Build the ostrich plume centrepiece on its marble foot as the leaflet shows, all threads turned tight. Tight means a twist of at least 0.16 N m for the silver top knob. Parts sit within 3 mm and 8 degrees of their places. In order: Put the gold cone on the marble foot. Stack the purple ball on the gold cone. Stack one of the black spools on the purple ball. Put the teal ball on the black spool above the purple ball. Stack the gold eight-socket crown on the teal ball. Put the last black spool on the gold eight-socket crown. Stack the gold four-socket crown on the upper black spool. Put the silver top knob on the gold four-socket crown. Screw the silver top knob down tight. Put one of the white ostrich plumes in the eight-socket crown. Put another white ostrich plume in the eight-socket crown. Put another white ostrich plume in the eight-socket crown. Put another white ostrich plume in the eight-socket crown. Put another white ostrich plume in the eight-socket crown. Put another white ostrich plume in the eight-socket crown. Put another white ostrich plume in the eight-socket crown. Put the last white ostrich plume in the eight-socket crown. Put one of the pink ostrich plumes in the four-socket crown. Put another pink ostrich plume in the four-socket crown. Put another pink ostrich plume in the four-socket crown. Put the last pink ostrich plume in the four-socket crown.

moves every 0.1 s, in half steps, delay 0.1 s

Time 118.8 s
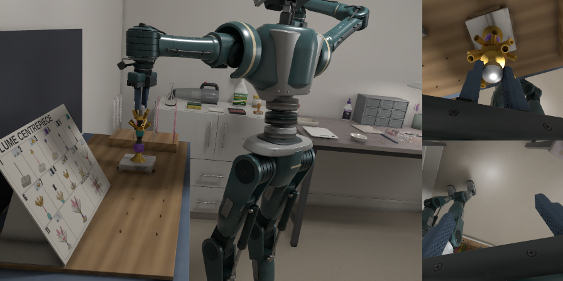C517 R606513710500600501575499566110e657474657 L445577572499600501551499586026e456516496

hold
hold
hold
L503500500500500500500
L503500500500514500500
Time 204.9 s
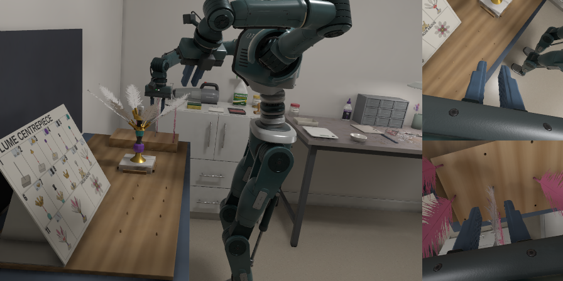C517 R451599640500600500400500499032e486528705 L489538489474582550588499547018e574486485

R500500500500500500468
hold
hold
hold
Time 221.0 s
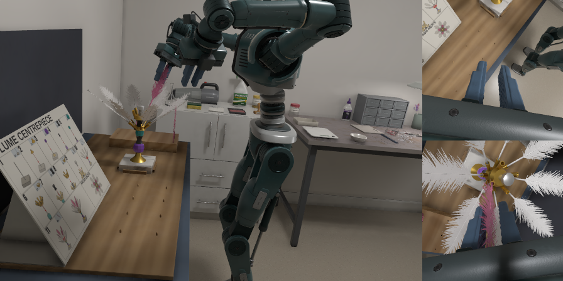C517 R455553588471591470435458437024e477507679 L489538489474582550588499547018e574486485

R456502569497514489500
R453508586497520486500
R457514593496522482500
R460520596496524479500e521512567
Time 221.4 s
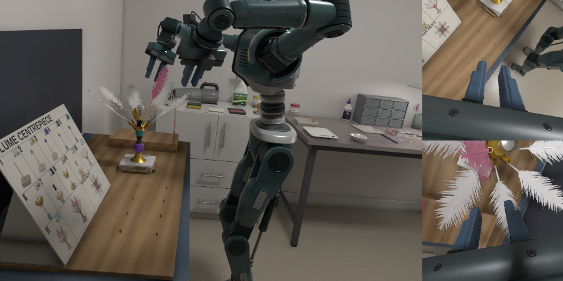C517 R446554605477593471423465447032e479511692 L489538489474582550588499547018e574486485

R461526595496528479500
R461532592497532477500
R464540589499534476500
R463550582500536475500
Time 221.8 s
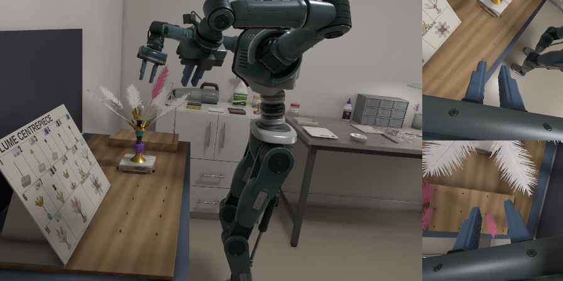C517 R438561626487595473408478468032e484515704 L489538489474582550588499547018e574486485

R463556576500538472500
R467560563502538473500
R473558549503534477500
R483546528503520486500
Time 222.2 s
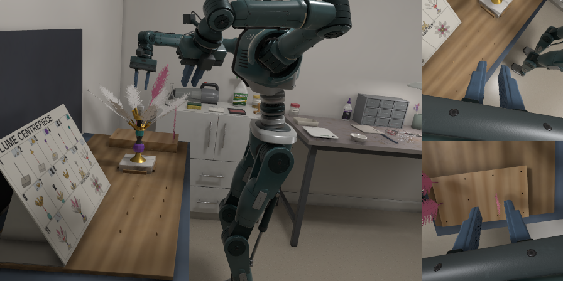C517 R431573639498597475400496492032e485520706 L489538489474583550588499547018e574486485

R491530511503508494500
R496514501
R499504499
hold
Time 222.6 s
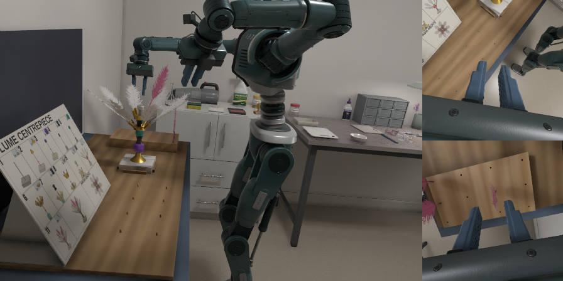C517 R429578641501597477400500498032e484523704 L489538489474583550588499547018e574486485

hold
R501514499e501496501
R500530497e500506497
R500544494e500520494
R500554494e500528492
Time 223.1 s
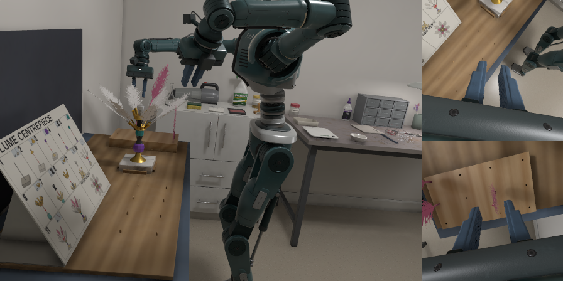C517 R429581641501597477400500498032e484523704 L489538489474582550588499547018e574486485

R499556496e500526492
R499550496e500520492
R501538496
R500524497
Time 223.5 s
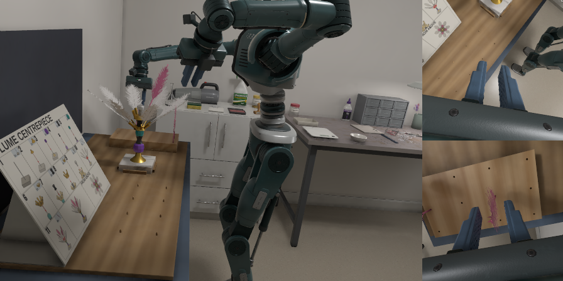C517 R429594640501597477400500498032e484529702 L489538489474582550588499547018e574486485

R500512500
R500504500
hold
R500500500500500500468
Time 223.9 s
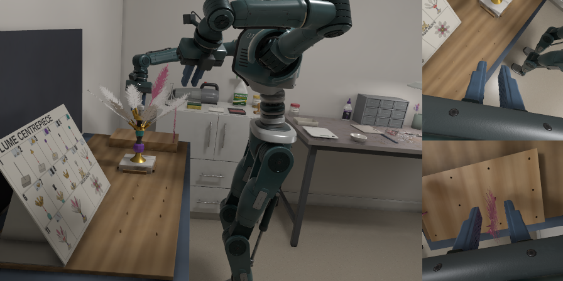C517 R429596640501597477400500498032e484530701 L489538489474582550588499547018e574486485

hold
hold
hold
hold
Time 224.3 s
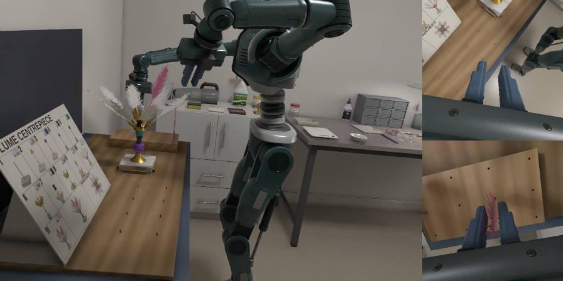C517 R429596640501597477400500498007e484530701 L489538489474582550588499547018e574486485

hold
hold
hold
R500486500
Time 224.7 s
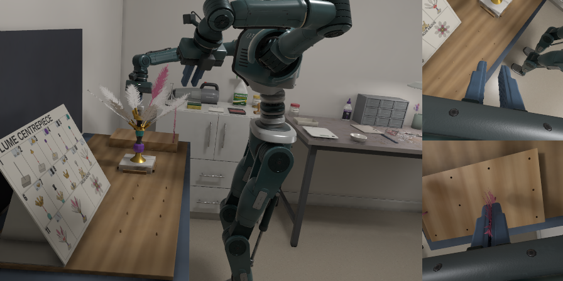C517 R429596640501597477400500498001e484530701 L489538489474582550588499547018e574486485

R500470500
R500454500
R497440497
R487422482500504500500
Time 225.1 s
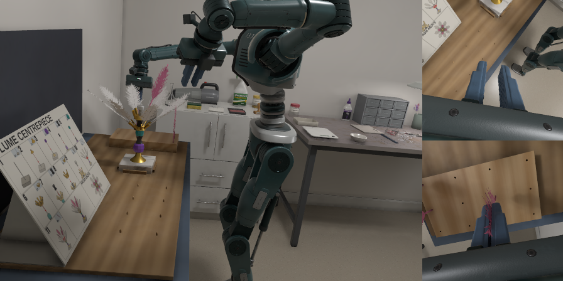C517 R429587639501597477400500498001e484526702 L489538489474582550588499547018e574486485

R473410462499508499500
R461410443497516497500e472458440
R452416435496524496500e472456426
R451420428493530493500e474460416
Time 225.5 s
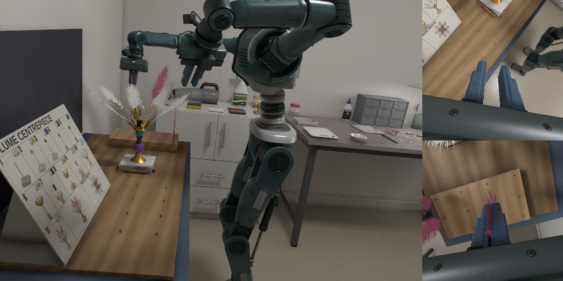C517 R421568628500597475401502510001e479518691 L489538489474583550588499547018e574486485

R454422422489536491500e481462409
R464424415487542487500
R476426411487546482500
R505434405486550472500
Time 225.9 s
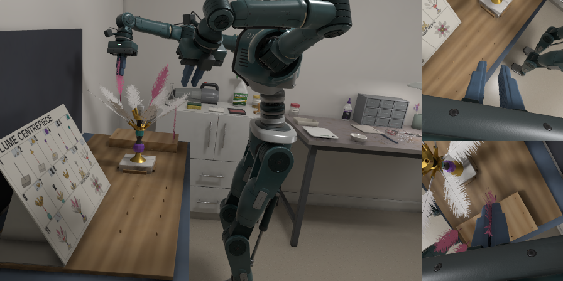C517 R414551610501594466409515539001e476510669 L489538489474583550588499547018e574486485

R532446404486550466500
R548464415489542466500
R554482430492532472500
R543500452494520480500
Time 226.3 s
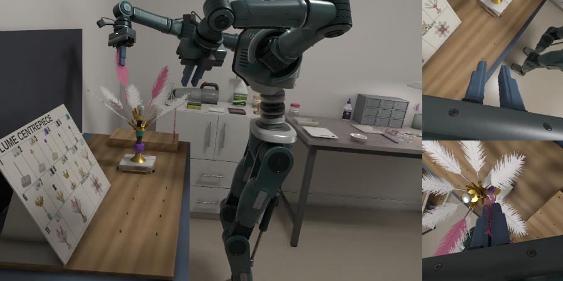C517 R423543591511589456432539562001e477508658 L489538489474583550588499547018e574486485

R526508475499510490500
R511506489
R503502497499500499500
hold
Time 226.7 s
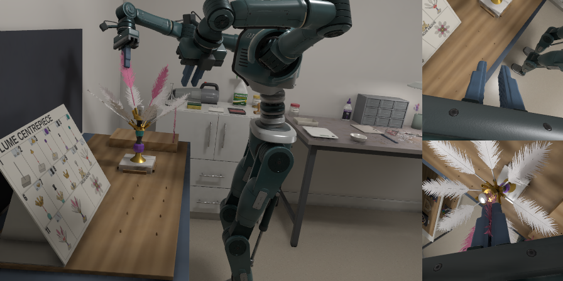C517 R427543588513588455437542565001e477509659 L489538489474582550588499547018e574486485

hold
R500502500
R501504501
R503506500e501496510
R503508500
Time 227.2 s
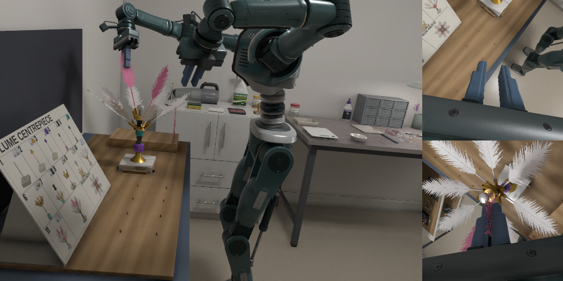C517 R427544588514588455437543564001e476509660 L489538489474582550588499547018e574486485

R503508497
R504510496
R503512497
R503512497
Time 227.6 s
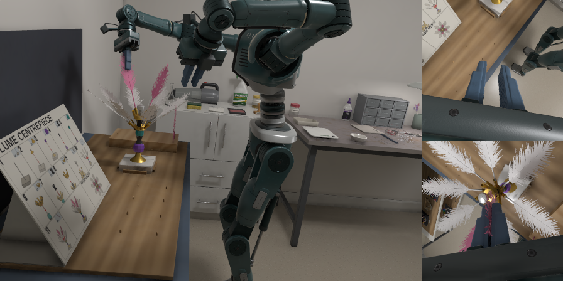C517 R427546587513588455436543564001e476509660 L489538489474582550588499547018e574486485

R503510497
R503510497
R503510497
R503510497
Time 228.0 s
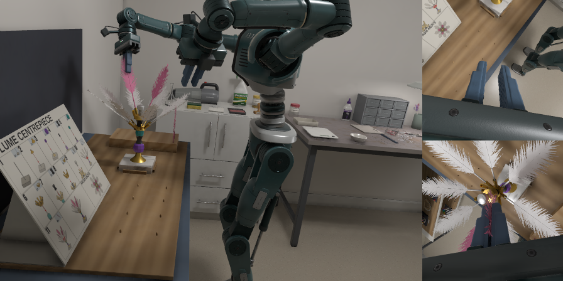C517 R428549586514588455436543564001e476511661 L489538489474582550588499547018e574486485

R503510497
R503510497
R503510497
hold
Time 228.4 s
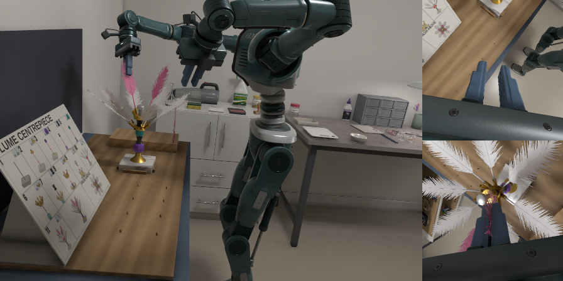C517 R429551586514588455436543564001e476512661 L489538489474582550588499547018e574486485

hold
R500502500
hold
R500502500499500501517
hold
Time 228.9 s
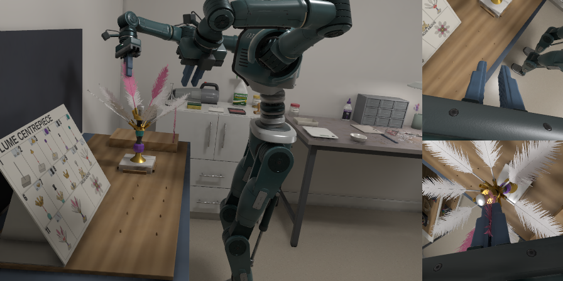C517 R429551586513588454436543564001e476513662 L489538489474582550588499547018e574486485

hold
hold
hold
hold
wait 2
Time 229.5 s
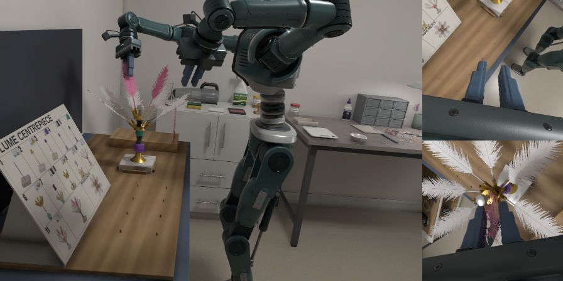C517 R429551586513588454436543564018e476513662 L489538489474582550588499547018e574486485

R511502509 L490484504506500509500
R523506520 L476468513514500520514
R537512537499500501500 L457452537525498534500
R549514550496496504500 L440440559535496547500
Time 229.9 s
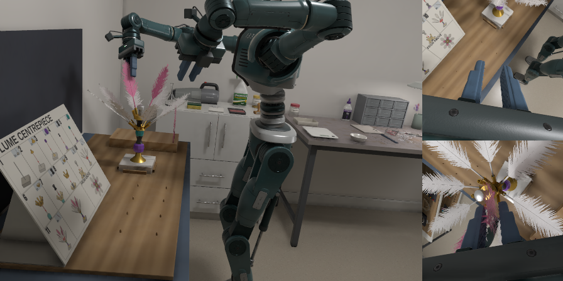C517 R433553590512588454436542564018e476515671 L483532493463572558588507548032e576489484

R556514574491486514500 L432438579541492553500
R553510594486478523500e532520640 L432442590541488550500
R549508606484476527500 L434446596541484544500
R543504609486476528500 L436452597541480538500
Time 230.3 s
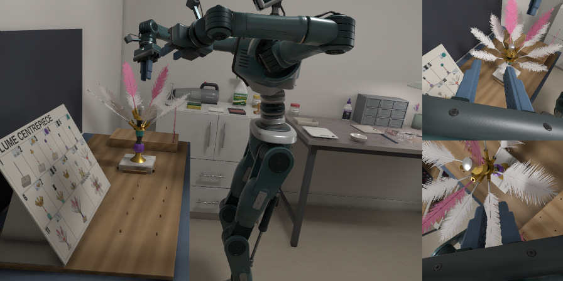C517 R443555606506586449424538553018e479518692 L470520509440539570580521557032e578496483

R539502610486476528500 L437462599539474531500
R533500610487478527500 L442470597535472524500
R529498606490482524500e584504597 L450482592528476514500
R526498598493484521500 L454490587525478506500
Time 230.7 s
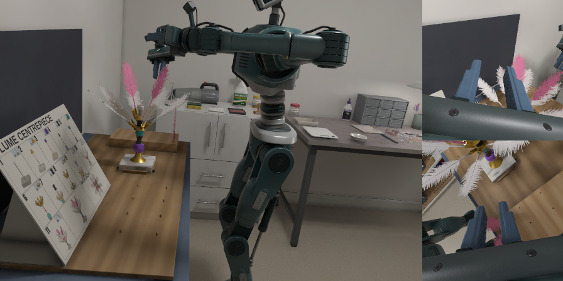C517 R452555630497581441410524537018e494524719 L457512530423505563563518576032e575505480

R524496592494486520500 L461500586521480499500
R522496591494486520500 L467512586517482492500
R524496595494488517500 L468516588513484487500
R524496603494488517500 L471520596509488483500e388512504
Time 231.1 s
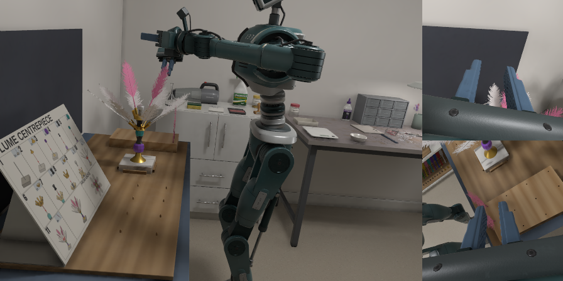C517 R457554650492577436404511526018e513523735 L449513549414499552552504585032e561515477

R524496609496488518500 L474530605506492477500e374504515
R522496602497492514500 L481536609499496473500
R519496588497494508500e545490512 L491544610493500470500e373492539
R512496561e541492510 L499550610487506467500
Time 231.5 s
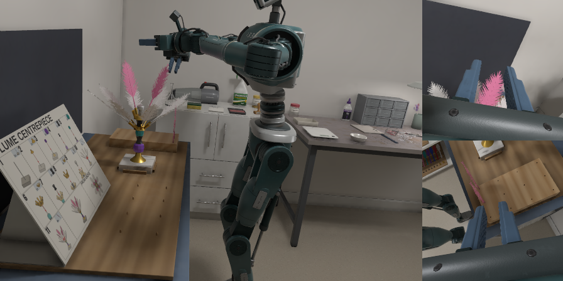C517 R463553675488573433402500518018e537519745 L445521576414517548548494588032e527516483

R507498538 L504550609482512467500
R503500517 L514552608479518467500
L521556606476522467500
R500500500 L528560605472526469500
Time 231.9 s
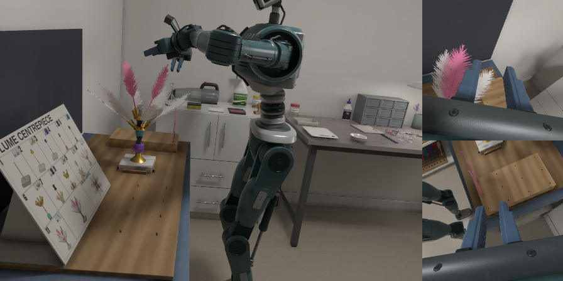C517 R464553680488573433402500518018e540518745 L447532599428544553557495582032e505510497

L535562603466530469500
L542564596461534472500e433456594
L546566589458538472500
L549568581456542473500
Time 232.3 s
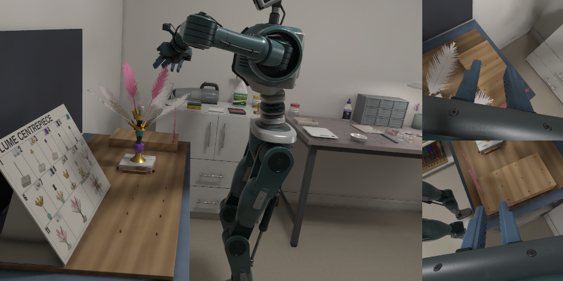C517 R464553680488573433402500518018e540518745 L456547621454573550575502566032e490502518

L551568571456544476500
L551568560455546477500
L546566550453546479500
L542566540452546480500
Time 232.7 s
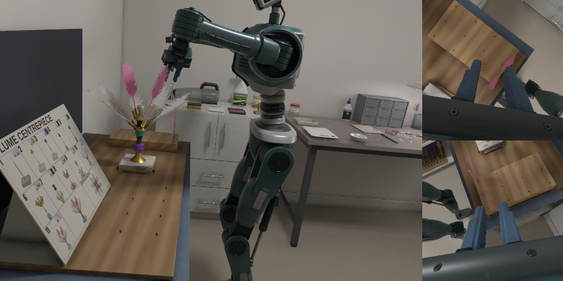C517 R464553680488573433402500518018e540518745 L466560633480592535592505540032e483500536

L538566530453546484500
L531564523458542486500
L520560517465534487500
L508548511480520494500e504518555
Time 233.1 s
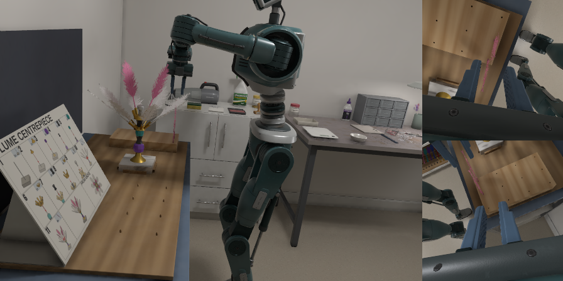C517 R464553680488573433402500518018e540518745 L473575640500600502600500504032e480506564

L500532506
L497514503
hold
hold
